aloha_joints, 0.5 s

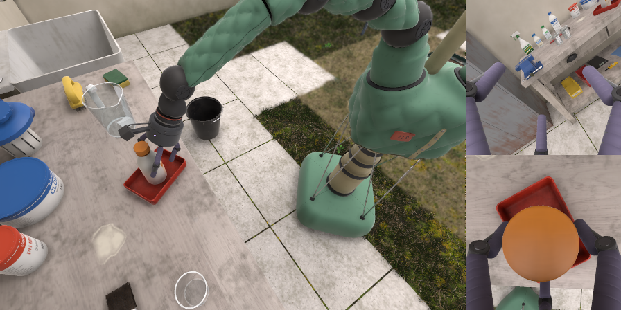R joints 51 45 5 53 -9 33 141, 524 -798 72, 37 -32 -87, -24 -94 24, 86. L joints 20 8 33 114 94 65 9, 501 93 232, 53 -84 -7, -84 -52 -13, 102. Torso joints 255. Camera 806 -504 604, -55 -14 -82, -24 97 0
[0.351, 0.139, 0.570, 1.986, 1.637, 1.135, 0.148, 1.00, 0.898, 0.783, 0.079, 0.933, -0.162, 0.574, 2.467, 0.84, 0.255]

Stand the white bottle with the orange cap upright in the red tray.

[0.352, 0.139, 0.570, 1.986, 1.637, 1.136, 0.148, 1.00, 0.881, 0.633, 0.082, 1.032, -0.171, 0.625, 2.482, 1.00, 0.255]
